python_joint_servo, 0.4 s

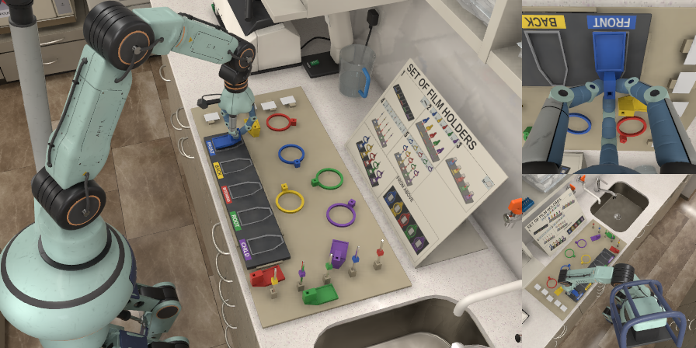R joints -27 16 105 -6 53 -30, 394 202 64, -3 -1 -100, 50 87 -3, 12, tips 0 -13 146, 13 8 147, -11 6 146. Torso joints 225. Base. Camera 145 -868 1086, 19 65 -74, 96 -29 -1
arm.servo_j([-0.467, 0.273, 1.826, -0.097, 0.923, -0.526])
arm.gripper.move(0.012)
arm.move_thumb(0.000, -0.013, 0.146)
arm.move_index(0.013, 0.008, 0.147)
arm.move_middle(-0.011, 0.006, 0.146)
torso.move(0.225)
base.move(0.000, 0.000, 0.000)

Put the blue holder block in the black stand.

arm.servo_j([-0.451, 0.300, 1.801, -0.065, 0.934, -0.545])
arm.gripper.move(0.000)
arm.move_thumb(0.000, -0.005, 0.142)
arm.move_index(0.004, 0.000, 0.141)
arm.move_middle(-0.005, 0.002, 0.143)
